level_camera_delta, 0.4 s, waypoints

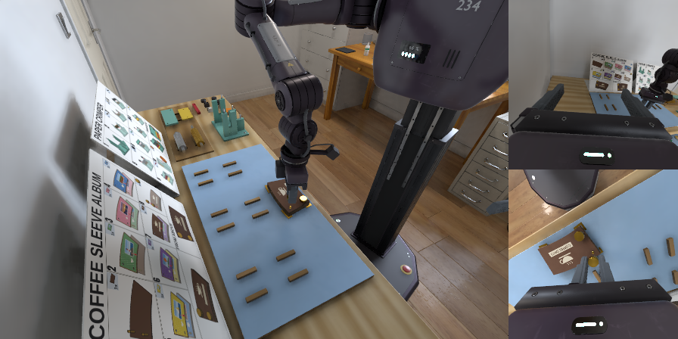R 86 490 470, 0 100 0, 4 0 -100, 20. L 366 301 187, -98 7 -16, -17 -14 98, 110. Base. Camera 571, -2 64 77, 100 3 0

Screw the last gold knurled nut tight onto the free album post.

R501527501500500500492 L500500500 B500500500
